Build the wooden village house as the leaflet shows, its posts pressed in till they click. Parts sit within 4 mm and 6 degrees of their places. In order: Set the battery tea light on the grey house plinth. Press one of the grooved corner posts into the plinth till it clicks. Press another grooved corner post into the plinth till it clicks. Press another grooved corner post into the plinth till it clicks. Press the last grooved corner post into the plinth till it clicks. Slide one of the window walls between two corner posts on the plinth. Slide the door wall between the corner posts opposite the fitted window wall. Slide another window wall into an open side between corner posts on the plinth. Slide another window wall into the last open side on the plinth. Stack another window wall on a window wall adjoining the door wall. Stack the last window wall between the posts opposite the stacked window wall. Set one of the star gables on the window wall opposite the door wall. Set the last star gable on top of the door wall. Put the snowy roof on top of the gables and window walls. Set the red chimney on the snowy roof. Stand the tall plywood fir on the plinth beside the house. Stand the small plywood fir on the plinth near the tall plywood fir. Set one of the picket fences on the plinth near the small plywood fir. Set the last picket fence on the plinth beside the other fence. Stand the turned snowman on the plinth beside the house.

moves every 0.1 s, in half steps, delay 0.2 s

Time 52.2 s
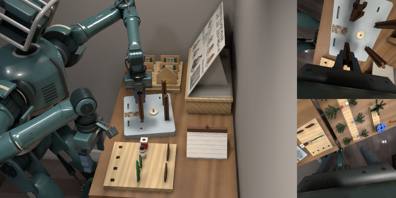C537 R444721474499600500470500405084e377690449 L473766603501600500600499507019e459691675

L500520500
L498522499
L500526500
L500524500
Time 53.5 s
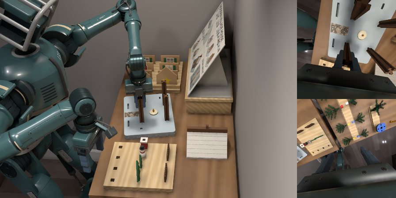C537 R443721474500600500470500405084e377690449 L473772602500600499600500507019e461693673

hold
hold
L502496501500500500517
hold
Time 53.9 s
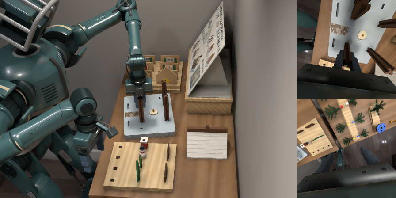C537 R444721474499600500470500405084e377690449 L473772602500600499600500507019e461692673

hold
hold
L500496500
L500474500
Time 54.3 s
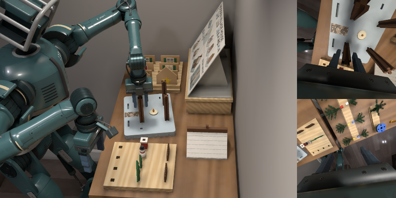C537 R444721474499600500470500405084e377690449 L473772602500600499600500507036e461692673

L500450500
L499434504500498500500
L499434515502492501500
L498452540502480501500
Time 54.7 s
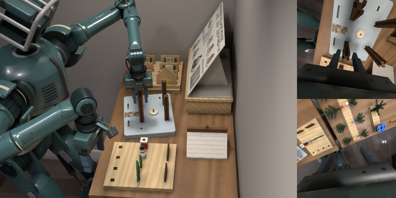C537 R444721474499600500470500405084e377690449 L473764602500600499600500507036e460690674

L498474565500470500500
L497492580500464500500e443518569
L497500580500462500500
L498502578500462500500
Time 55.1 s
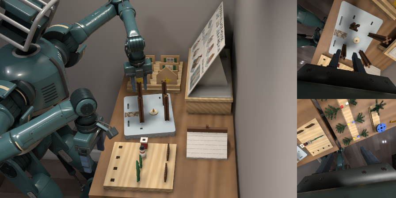C537 R444721474499600500470500405084e377690449 L472755613500600499597500524036e453689683

L498502578502462501500
L498504578502464501500
L499504578500464500500
L499504578500462500500
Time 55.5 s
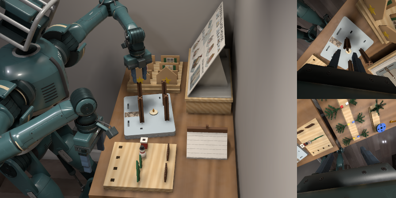C537 R444721474499600500470500405084e377690449 L472755630500600500587500550036e439697696

L499502578502462501500
L498502578502464501500
L497502580502464501500
L499502578502464501500e447548513
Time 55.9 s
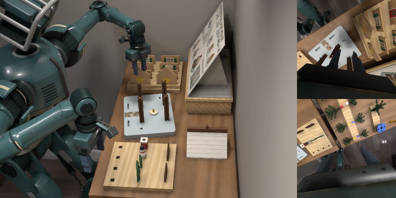C537 R444721474499600500470500405084e377690449 L472756647500600500570500572036e425707705

L499504578502462501500e447544511
L499504578501462498500e451530506
L497504580502464501500
L498508578502464501500
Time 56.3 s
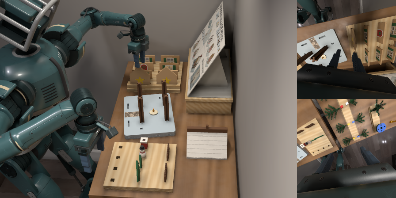C537 R444721474499600500470500405084e377690449 L471757664500600499547501588036e413717708

L499518578502464501500e461510503
L498536571500466500500e459508502
L499554563501470498500
L499570538503482499500
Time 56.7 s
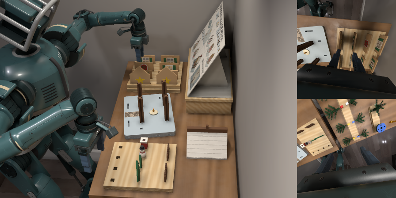C537 R444721474499600500470500405084e377690449 L471760681500600500522500598036e403721709

L500574513502494501500
L499562502e494506500
L500542500e498506499
L500522500
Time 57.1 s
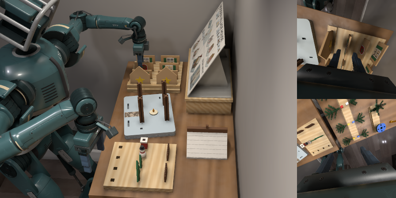C537 R444721474499600500470500405084e377690449 L471774688499600500510500599036e398722709

hold
hold
hold
L503514503498500499488
L504530506
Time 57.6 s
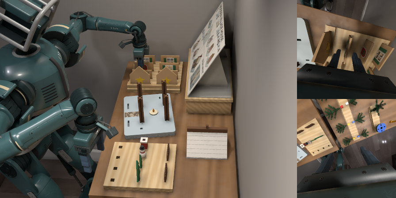C537 R444721474499600500470500405084e377690449 L471779689500600500510500599036e398722709

L502532505
L501526503
L500516500
hold
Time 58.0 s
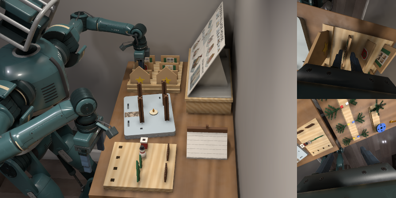C537 R444721474499600500470500405084e377690449 L471783689500600500510500599024e398722709

hold
hold
L500500500500500500476
hold
hold
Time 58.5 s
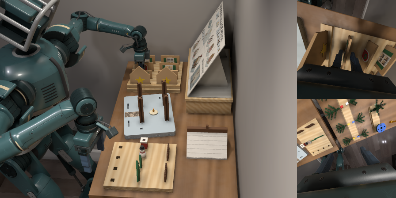C537 R444721474499600500470500405084e377690449 L471785689500600500510500599024e399721709

hold
hold
hold
L501484498
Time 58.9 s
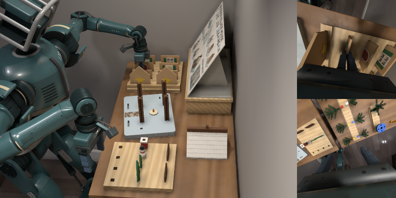C537 R444721474499600500470500405084e377690449 L471785690500600500510500599005e399721709

L503456499e498506499
L503426499500502500500e501508498
L504404495500504500500e506498500
L505396485500508500500e519492500
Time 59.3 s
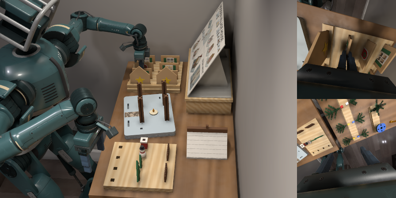C537 R444721474499600500470500405084e377690449 L471781689500600500510500599005e398722709

L510394472502516501500e533484501
L517402459501524503500e549476501
L523414447499530502500e563466497
L527432437500534500500e561464494
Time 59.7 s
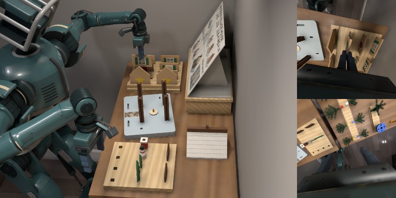C537 R444721474499600500470500405084e377690449 L473759686501600500517500599005e402721709

L526452435500536500500
L526464433500538500500
L526478433500538500500
L528486434500538500500
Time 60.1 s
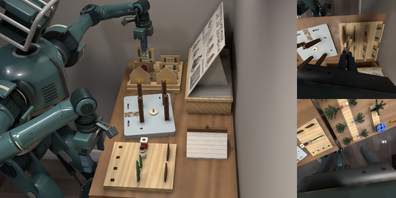C537 R444721474499600500470500405084e377690449 L477745675500600500538500593005e415713708

L528492434498540499500
L526496433497540501500
L526498433500538500500
L526498433500536500500
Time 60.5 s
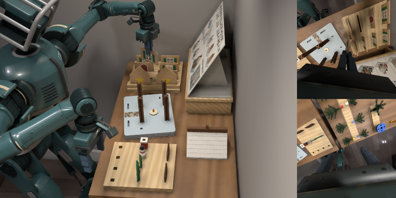C537 R444721474499600500470500405084e377690449 L483740658500600500566500575005e427705704

L526498433498536499500
L526498433498538499500
L528500434500538500500e548470462
L528502434500538500500e547470457
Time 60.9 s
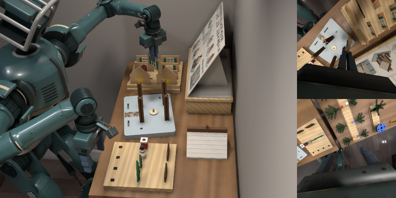C537 R444721474499600500470500405084e377690449 L489740644500600500584500554005e438699697

L526504433498538499500e546478455
L525508437498536499500e541484457
L523514442500534500500
L519520454501528498500
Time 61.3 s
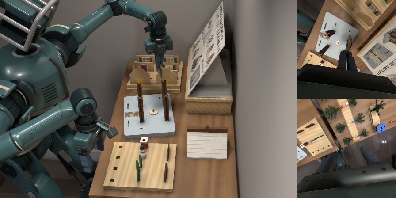C537 R444721474499600500470500405084e377690449 L495740629500600500596500528005e449693688

L513526471499516497500
L505522487498508499500
L501510496
hold
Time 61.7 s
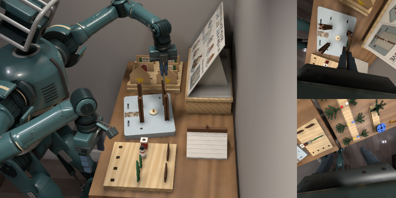C537 R444721474499600500470500405084e377690449 L499744619500600500600500508005e455692681

hold
L500500500
L500504500
L501512498
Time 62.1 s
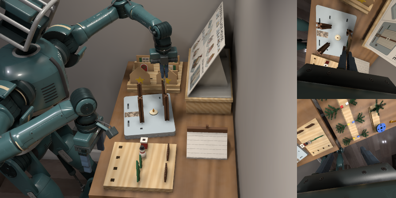C537 R444721474499600500470500405084e377690449 L499746618500600499600500507005e456692680

L499524497
L498536499
L497552501
L500564500
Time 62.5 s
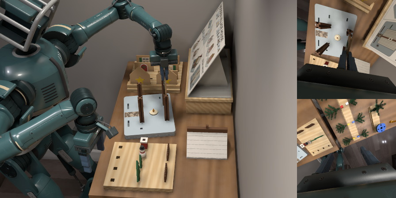C537 R444721474499600500470500405084e377690449 L499749618500600499600500507005e456693680

L500572500
L500574500e505518498
L498572499
L498570499
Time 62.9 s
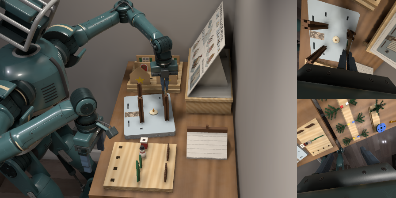C537 R444721474499600500470500405084e377690449 L499761618500600500600500507005e457698680

L500562500
L500548500
L500530500
L500512500
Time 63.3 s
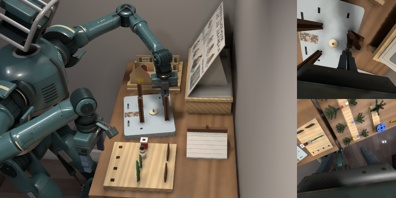C537 R444721474499600500470500405084e377690449 L499778618500600500600500507005e458702679

hold
hold
L500500500500500500519
hold
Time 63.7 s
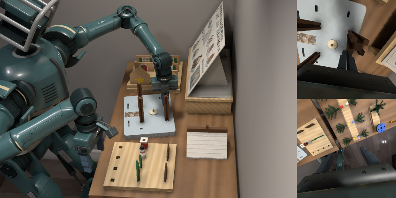C537 R444721474499600500470500405084e377690449 L499781618500600500600500507005e459704678

hold
hold
L500484500
L500458500
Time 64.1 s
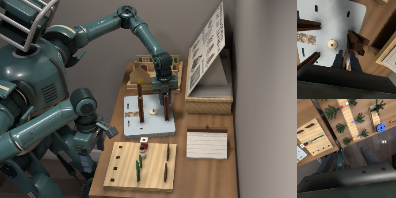C537 R444721474499600500470500405084e377690449 L499781618500600500600500507024e459704678

L499430502500498500500
L497410508499496502500e488468510
L496400516500494500500e481464517
L493398525500488500500e475470523
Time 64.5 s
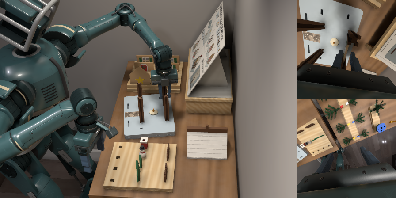C537 R444721474499600500470500405084e377690449 L499772618500600500600500508024e458701680

L490406539500482500500e468476529
L484416556502474501500e461486537
L480440567502470501500
L477464575500466500500
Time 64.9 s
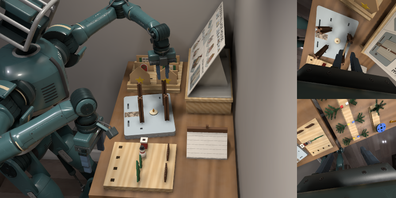C537 R444721474499600500470500405084e377690449 L497748625501600499598500519024e452695685

L477486581500462500500
L477504583502462501500
L477518581501464503500
L475526580499464502500
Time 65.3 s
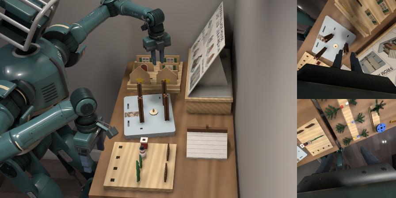C537 R444721474499600500470500405084e377690449 L492742642501600499590500544024e441697695

L475534580500464500500
L475538580502464501500
L476540579502464501500
L475540580502464501500
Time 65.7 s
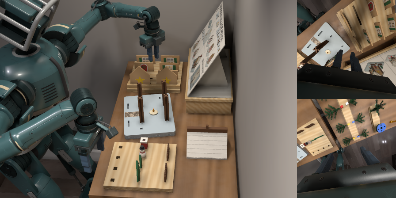C537 R444721474499600500470500405084e377690449 L487748660500600499575500566024e428705703

L477540583500464500500e437538516
L477540581500464500500e443538511
L478542579500462500500
L476544579502464501500
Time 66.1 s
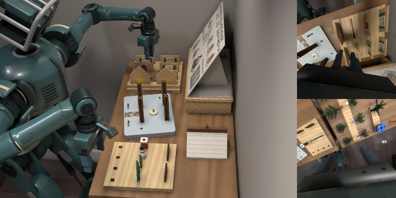C537 R444721474499600500470500405084e377690449 L482756675500600500557500582024e415712708

L477544577502466501500
L478544573502468501500
L479546569501468498500
L482546562501472498500e468516499
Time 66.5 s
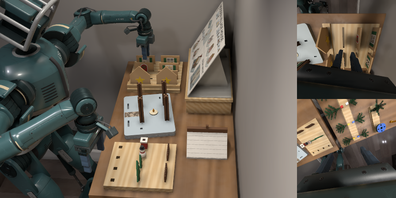C537 R444721474499600500470500405084e377690449 L477766694500600500530500595024e404718709

L485544548502478501500e484514498
L492538527500488500500
L497526514500494500500
L498512506
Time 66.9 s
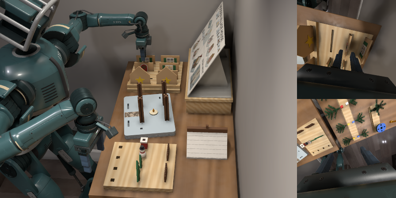C537 R444721474499600500470500405084e377690449 L473775705500600500513500599024e398721709

L500502500
hold
hold
L501516498
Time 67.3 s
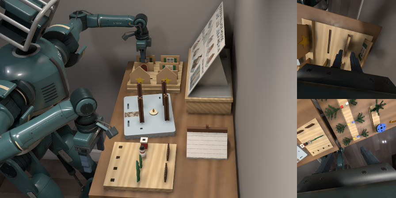C537 R444721474499600500470500405084e377690449 L473778707500600500510500600024e398721709

L501530496
L501532498
L501524498
L501514498
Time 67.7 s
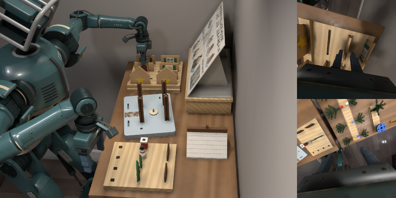C537 R444721474499600500470500405084e377690449 L473782707499600500510500600024e398721709

hold
hold
hold
L500500500500502500476
hold
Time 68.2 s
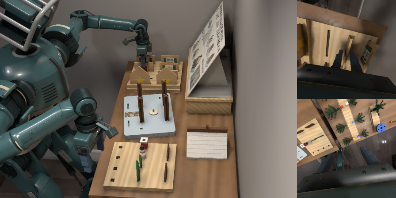C537 R444721474499600500470500405084e377690449 L473785706500600500510500600024e399720709

hold
hold
hold
hold
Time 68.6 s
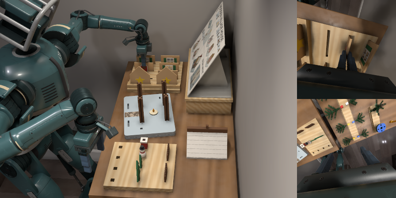C537 R444721474499600500470500405084e377690449 L473785706500600500511500599006e399720709

L500484500
L500456500e492508499
L501432492500504500500e492508499
L500414477500510500500
L500408460500518500500
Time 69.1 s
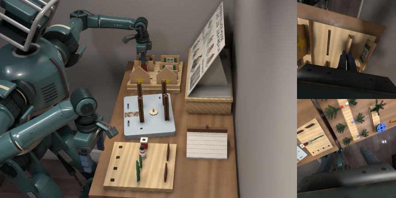C537 R444721474499600500470500405084e377690449 L473781706500600500511500599005e398721709

L499414442500526500500
L499426427500532500500e523494500
L499436421499536502500
L498444416499538502500
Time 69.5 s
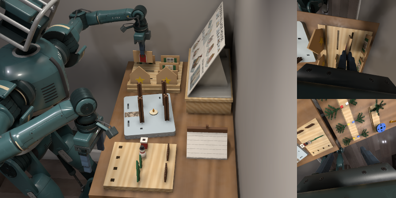C537 R444721474499600500470500405084e377690449 L473762698501600500523500597005e399720709

L499452415499538502500
L499460415500536500500
L498464416500536500500
L498466416500538500500
